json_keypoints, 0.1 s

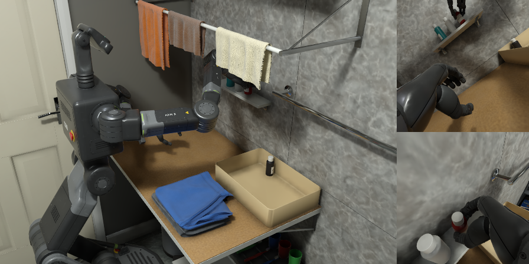R 686 -118 1202, 60 34 -72, 49 -87 0, 29, tips 15 22 124, 23 66 126, 7 67 125, -10 43 56, -22 41 51. L 389 53 926, 66 -11 -74, -73 12 -67, 50, tips 15 -14 124, 21 -79 125, 4 -80 125, -13 -80 122, -27 -82 109. Base. Camera -346 -1393 1806, 46 76 -46, 85 -52 -1
{"right": {"points": [614.1, -159.6, 1288.3, 674.2, -97.0, 1201.8, 698.6, -139.9, 1201.8], "thumb": [14.9, 22.2, 124.4], "index": [23.5, 66.0, 125.8], "middle": [6.7, 67.0, 125.1], "ring": [-9.9, 42.9, 56.0], "little": [-21.7, 41.5, 51.0]}, "left": {"points": [309.4, 65.7, 1015.4, 362.7, 56.9, 902.7, 414.3, 48.2, 949.7], "thumb": [14.8, -14.1, 124.0], "index": [21.0, -79.2, 125.4], "middle": [4.2, -79.7, 125.0], "ring": [-12.8, -80.3, 121.5], "little": [-27.4, -81.9, 109.3]}, "base": [0.0, 0.0, 0.000]}

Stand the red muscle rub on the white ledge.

{"right": {"points": [614.2, -160.6, 1288.1, 678.0, -104.5, 1201.6, 695.2, -134.8, 1201.6], "thumb": [16.2, 42.0, 119.4], "index": [22.0, 56.0, 123.2], "middle": [6.3, 57.1, 121.2], "ring": [-10.0, 43.2, 55.8], "little": [-21.0, 40.6, 51.7]}, "left": {"points": [309.1, 65.8, 1015.4, 362.3, 56.9, 902.6, 414.0, 48.1, 949.7], "thumb": [15.5, -13.5, 124.4], "index": [21.1, -79.8, 125.5], "middle": [4.2, -79.5, 125.0], "little": [-27.4, -82.1, 109.3]}, "base": [0.0, 0.1, 0.000]}
